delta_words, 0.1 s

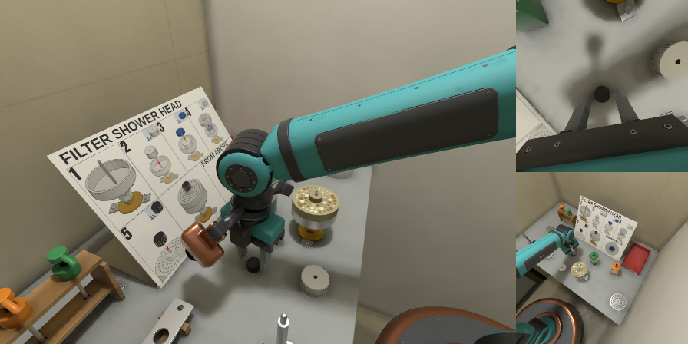R -14 426 328, 0 100 0, 82 0 -58, 43. Camera 458, -1 56 83, 100 1 0

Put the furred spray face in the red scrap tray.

R right 8 up 44 away 5 cw 13 open 1
